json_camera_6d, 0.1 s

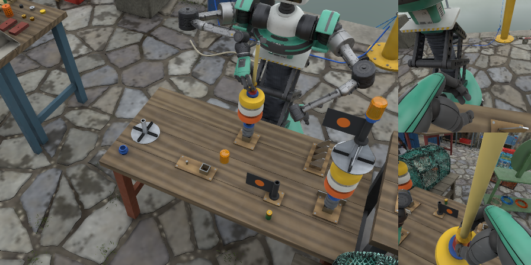R 244 -211 1686, 44 71 55, -39 70 -60, 19, tips 15 29 124, 24 62 125, 6 64 125, -10 42 56, -22 41 51. L 521 -59 1808, 48 56 68, 5 75 -66, 18, tips 15 -30 124, 23 -63 125, 6 -64 125, -10 -40 66, -21 -39 60. Base. Camera 1523, -2 -65 -76
{"right": {"position": [0.244, -0.211, 1.686], "rotation": [0.810, -0.043, -0.585, -0.394, 0.700, -0.596], "gripper": 0.019, "thumb": [0.015, 0.029, 0.124], "index": [0.024, 0.062, 0.125], "middle": [0.006, 0.064, 0.125], "ring": [-0.010, 0.042, 0.056], "little": [-0.022, 0.041, 0.051]}, "left": {"position": [0.521, -0.059, 1.808], "rotation": [0.877, -0.349, -0.330, 0.050, 0.750, -0.660], "gripper": 0.018, "thumb": [0.015, -0.030, 0.124], "index": [0.023, -0.063, 0.125], "middle": [0.006, -0.064, 0.125], "ring": [-0.010, -0.040, 0.066], "little": [-0.021, -0.039, 0.060]}, "base": [0.000, 0.000, 0.000]}

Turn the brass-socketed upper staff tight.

{"right": {"position": [0.245, -0.209, 1.685], "rotation": [0.577, 0.203, -0.791, -0.752, 0.510, -0.418], "gripper": 0.005, "thumb": [0.017, 0.045, 0.119], "index": [0.023, 0.054, 0.123], "middle": [0.006, 0.056, 0.122], "ring": [-0.010, 0.043, 0.056], "little": [-0.021, 0.041, 0.052]}, "left": {"position": [0.521, -0.059, 1.808], "rotation": [0.877, -0.348, -0.330, 0.050, 0.750, -0.659], "gripper": 0.018, "thumb": [0.015, -0.030, 0.124], "index": [0.023, -0.063, 0.125], "middle": [0.006, -0.064, 0.125], "ring": [-0.010, -0.040, 0.066], "little": [-0.021, -0.039, 0.060]}, "base": [0.000, 0.000, 0.000]}
